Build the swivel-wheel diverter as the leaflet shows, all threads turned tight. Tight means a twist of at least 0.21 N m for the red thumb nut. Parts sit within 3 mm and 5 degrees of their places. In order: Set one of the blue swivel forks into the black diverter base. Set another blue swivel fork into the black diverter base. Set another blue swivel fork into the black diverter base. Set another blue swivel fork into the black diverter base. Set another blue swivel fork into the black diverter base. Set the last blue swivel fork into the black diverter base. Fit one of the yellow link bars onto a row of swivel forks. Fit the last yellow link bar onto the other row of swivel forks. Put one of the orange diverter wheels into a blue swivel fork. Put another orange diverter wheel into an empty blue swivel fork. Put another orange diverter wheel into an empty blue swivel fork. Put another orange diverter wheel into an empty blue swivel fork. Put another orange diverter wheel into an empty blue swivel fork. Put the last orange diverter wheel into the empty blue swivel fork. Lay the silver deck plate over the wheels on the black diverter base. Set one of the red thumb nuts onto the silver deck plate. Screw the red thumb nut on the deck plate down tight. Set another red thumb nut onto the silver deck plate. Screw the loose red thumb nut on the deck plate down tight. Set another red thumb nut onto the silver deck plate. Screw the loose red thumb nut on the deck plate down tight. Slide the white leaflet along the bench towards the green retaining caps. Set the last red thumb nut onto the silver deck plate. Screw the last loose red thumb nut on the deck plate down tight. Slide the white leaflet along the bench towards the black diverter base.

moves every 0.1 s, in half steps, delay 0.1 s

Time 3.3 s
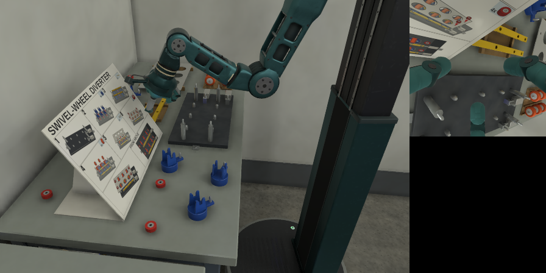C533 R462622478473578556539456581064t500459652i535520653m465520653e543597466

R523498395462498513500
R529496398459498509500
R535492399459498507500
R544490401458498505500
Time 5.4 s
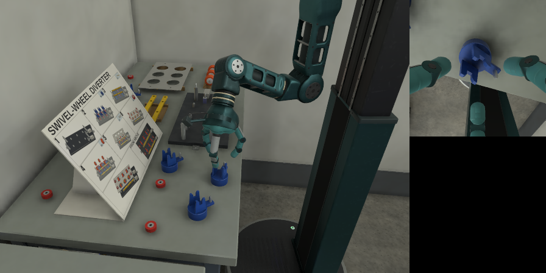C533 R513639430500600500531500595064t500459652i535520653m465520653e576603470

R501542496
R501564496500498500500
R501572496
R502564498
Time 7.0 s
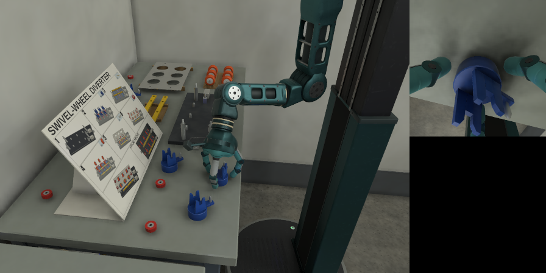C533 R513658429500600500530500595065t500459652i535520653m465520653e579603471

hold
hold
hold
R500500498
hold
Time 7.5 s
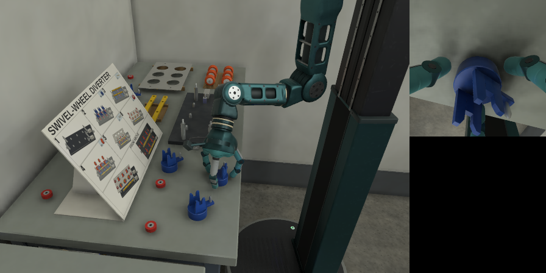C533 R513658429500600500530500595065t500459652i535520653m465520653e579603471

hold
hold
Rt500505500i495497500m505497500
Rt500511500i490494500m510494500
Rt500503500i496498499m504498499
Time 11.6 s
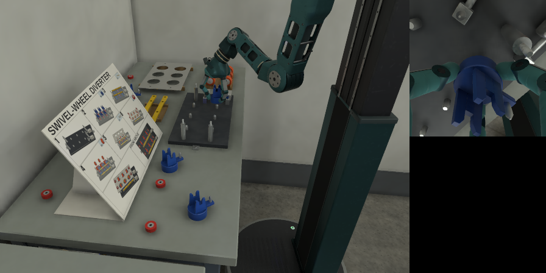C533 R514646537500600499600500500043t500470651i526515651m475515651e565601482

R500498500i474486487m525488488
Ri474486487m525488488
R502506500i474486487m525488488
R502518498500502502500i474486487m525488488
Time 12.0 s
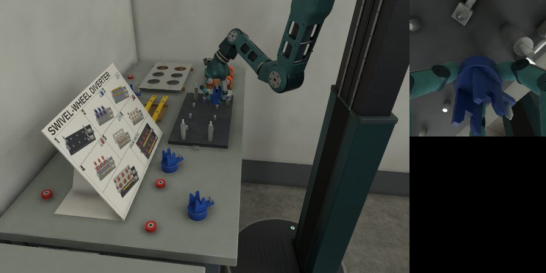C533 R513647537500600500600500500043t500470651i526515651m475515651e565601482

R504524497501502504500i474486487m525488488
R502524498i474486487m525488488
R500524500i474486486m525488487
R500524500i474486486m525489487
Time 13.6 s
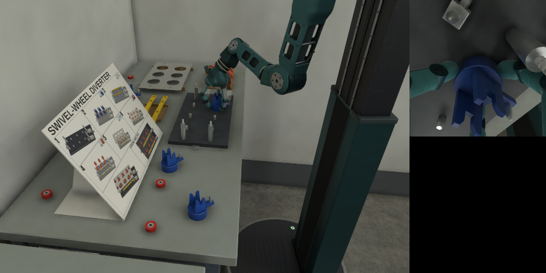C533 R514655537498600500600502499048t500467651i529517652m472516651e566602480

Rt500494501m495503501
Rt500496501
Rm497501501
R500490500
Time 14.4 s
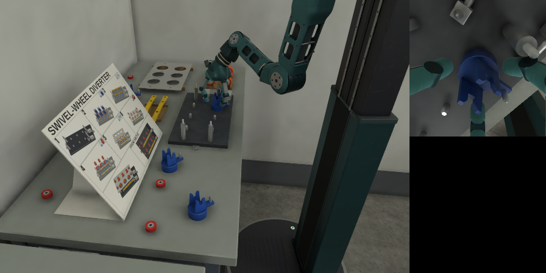C533 R514646537498600500600502499061t500461652i534520653m466519653e566602480

R476436445500488500500
R466460421500486498500
R462482407500484498500
R459492402500482500500
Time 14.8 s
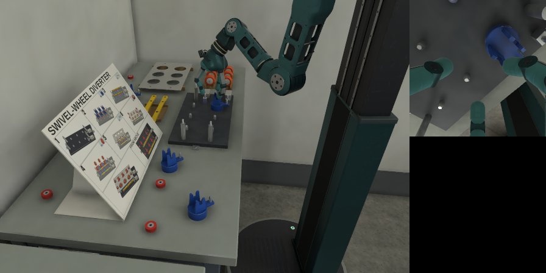C533 R508635525499600501600501507061t500461652i534520653m466519653e565602479

R459496402498482500500
R459496404498482500500
R459496404498480500500
R459496404498480500500
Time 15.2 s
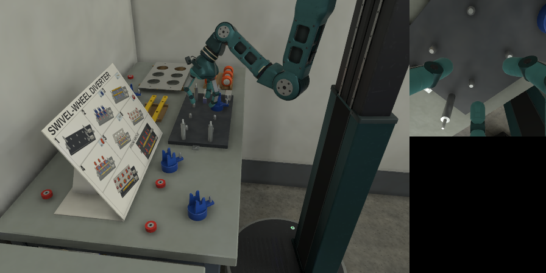C533 R500634504499600501598501521061t500461652i534520653m466519653e567603473

R459496404500480500500
R459496404500480500500
R459496402498478500500
R459494404498480500500
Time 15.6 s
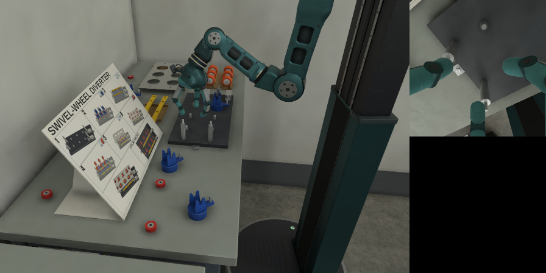C533 R491633483500600501594500535061t500461652i534520653m466519653e566602471

R459494404498480500500
R457496404498480500500
R459496404498482500500
R459500405498484500500
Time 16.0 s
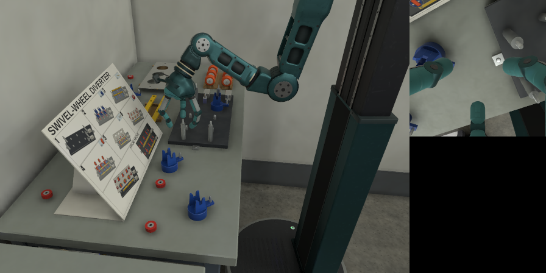C533 R482632463500600501587500549061t500461652i534520653m466519653e559602469

R460510407500486500500
R469526426500488500500
R482544456498490500500
R493544481498494500500
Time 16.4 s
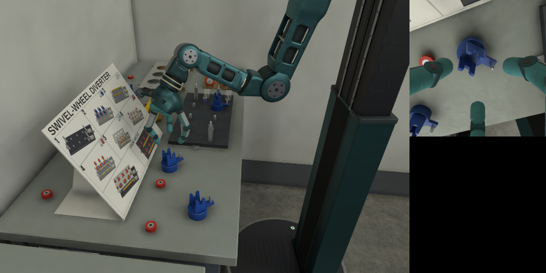C533 R475635445500600501582499557061t500461652i534520653m466519653e551600465

hold
hold
R500500502
hold
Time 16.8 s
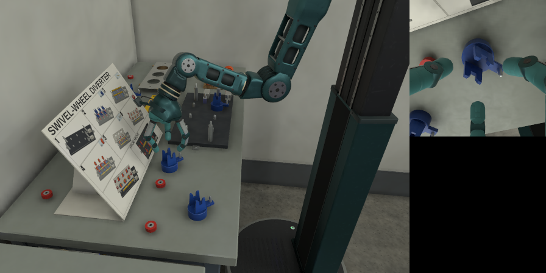C533 R474640444500600500581500559061t500461652i534520653m466519653e551600465

R500514500500498500500
R500536502
R501558504
R500570502
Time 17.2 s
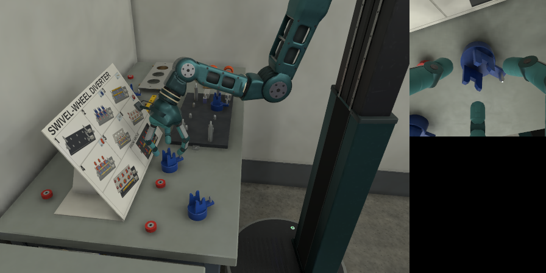C533 R474645444500600500581500559061t500461652i534520653m466519653e552600465

R498566500
R500550500
R500530500
R500512500
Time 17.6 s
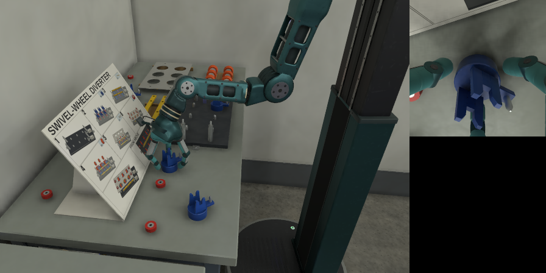C533 R474657444500600500581499559061t500461652i534520653m466519653e553600465

hold
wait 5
R502500502t500505500i495497500m505497500
hold
R500500500t500505500i495497500m505497500
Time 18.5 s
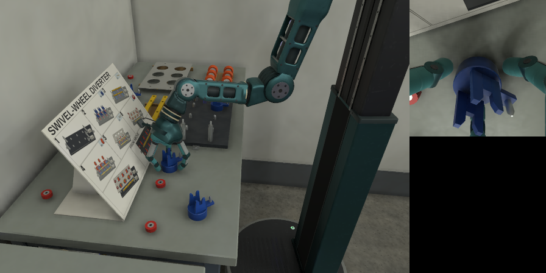C533 R474658444500600500581500559059t500462652i533519653m467519653e554601465

Rt500505500i495497500m505497500
Rt500505500
Rt500507498i491495497m510494497
Rt500514494i481489491m520489491
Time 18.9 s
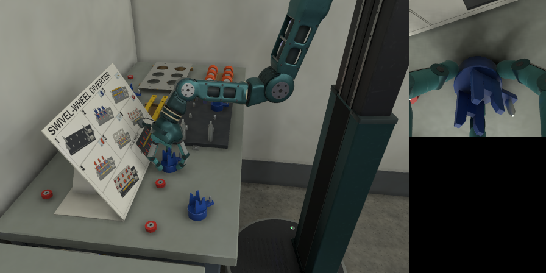C533 R474658444500600500581500559047t500468653i527516653m472516653e554601465

Rt500519492i475486487m526485487
Rt500518493i477487489m524486488
Rt500519493i476486488m526485487
R500486500t500519492m526485486
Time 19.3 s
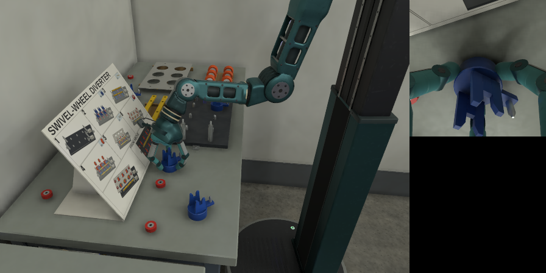C533 R474658444500600500581500559043t500470652i525515652m474515652e554601465

R500464502500502500500i476486487
R503438506500506500500
R509414515500512500500
R518406531500518500500
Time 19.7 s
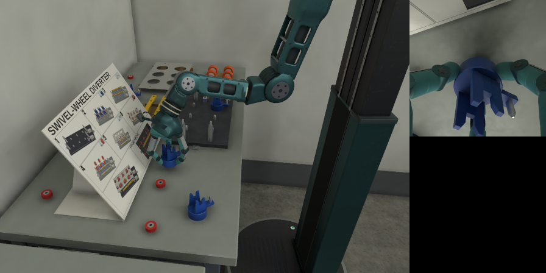C533 R474651445500600500582500558043t500470652i525515652m474515652e554601465

R528414554500522500500
R539438574500524500500
R546462590500526498500
R549486595500528498500
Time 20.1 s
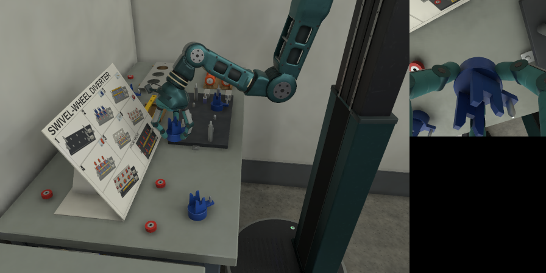C533 R480634455499600500589501545043t500470652i525515652m474515652e557601467

R549500599500528498500
R551508599502528500500
R551510599502528500500
R551510599502528500500
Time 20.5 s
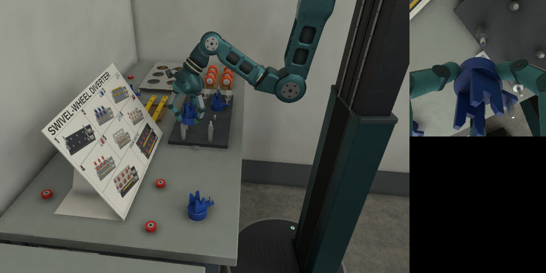C533 R490632475499600499597501526043t500470652i525515652m474515652e567603470

R549510599502528498500
R549512599502526498500
R549510599502524500500
R548518593502524500500
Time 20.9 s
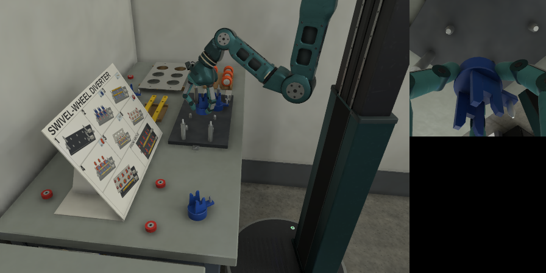C533 R501634496500600499600500506043t500470652i525515651m474515652e572603469

R545534586502522500500
R533548565502516498500
R518554535502510500500
R506542511502506500500
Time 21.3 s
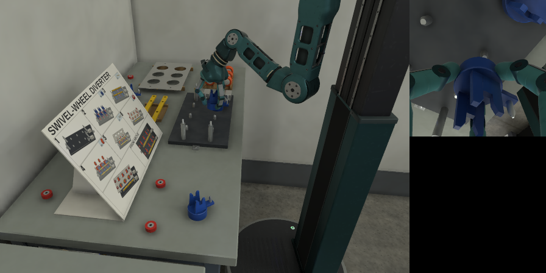C533 R510641514500600499600500491043t500470652i525515651m474515652e573603468

R500520502
hold
R500500500i476487488m526484486
hold
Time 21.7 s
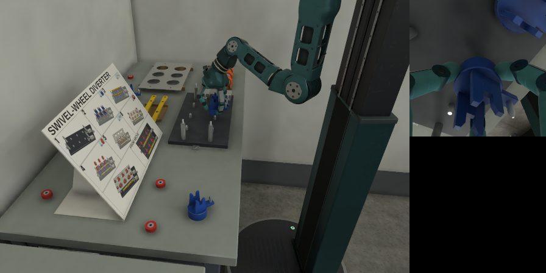C533 R511647515500600500599500488043t500470652i525515651m474515652e574603467

R500506500
R500516498498502500500
R500526498
R500526498498502500500
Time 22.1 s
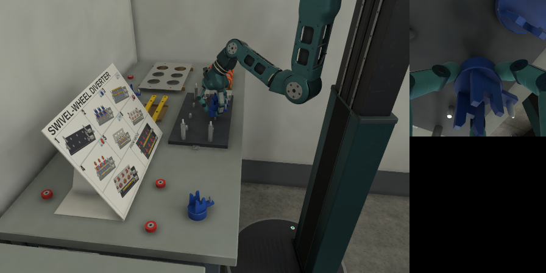C533 R511649515500600499599500488043t500470652i525515652m474515652e574603467

R500524500
R500522500
R502518500
hold
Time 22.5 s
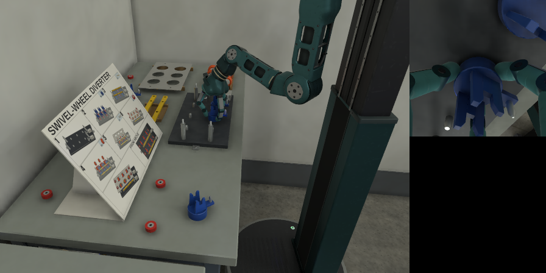C533 R511654515500600499599500487043t500470652i525515652m474515652e575603467

hold
R500502500500500500500
Ri476487488
R500504500t500510496i487493495m514491494
Rt500499500i499500500m501500500
Ri501500500m499500500
Rt500499500i501501500m499501500
Rt500499500i501501500m499501500
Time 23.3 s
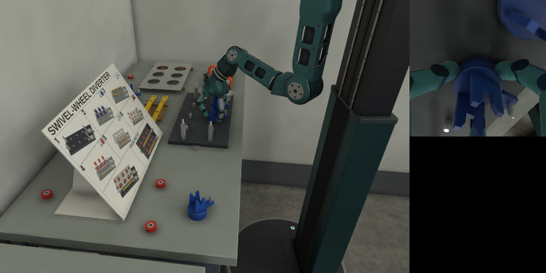C533 R511654515499600499599501487046t500468652i527515652m472516652e575603467

Rt500498500i502501500m498501500
Rt500493500i507504500m494503500
Ri506503500m495503500
Rt500496501
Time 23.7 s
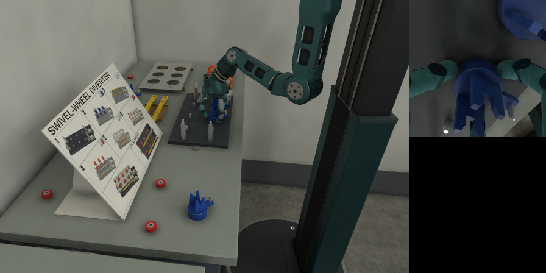C533 R511655515499600499599500487053t500465652i530517652m469518652e575603466

hold
R500488500
R500466500
R500440500
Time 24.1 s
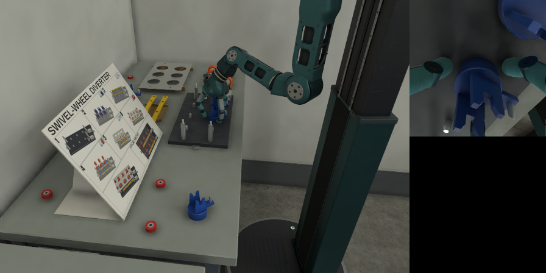C533 R511654515499600499599500487061t500461653i534519652m466520652e575603466

R498418500
R500414500
R500424500502500498500
R500448500
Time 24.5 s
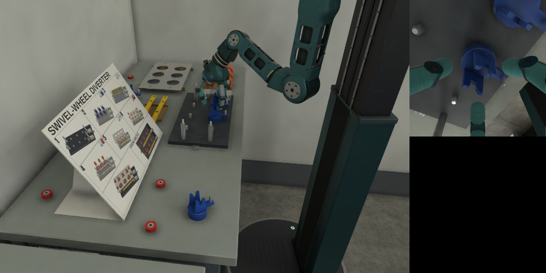C533 R511639515499600499599501487062t500461653i534519652m466520652e573603469

R498476500
R500494500
hold
hold
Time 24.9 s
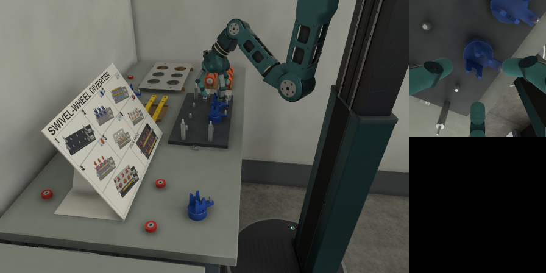C533 R511632515500600500599500487062t500461653i534519652m466520652e571603471

hold
B500500499
B500500491
B500500477
B500500460
